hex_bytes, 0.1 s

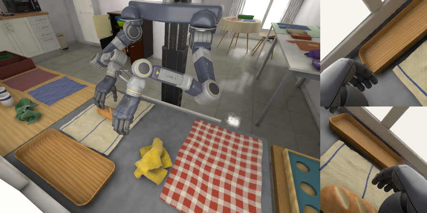R -260 470 592, -7 99 -12, -46 -14 -88, 75, tips 15 2 125, 21 92 126, 4 92 126, -13 92 122, -28 94 107. L -136 438 407, 0 100 0, 53 0 85, 44, tips 15 -17 124, 21 -76 125, 4 -76 125, -12 -77 122, -27 -79 109. Base. Camera 1364, 1 64 77, 100 -1 0

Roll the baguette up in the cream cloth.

7FA81580A8008008003F27FF81A8008017D78007FF7CA8007FF7C38007FF7CA80C80B7FB8078008008008AE800800800800800800800800800800800800800800800800800800
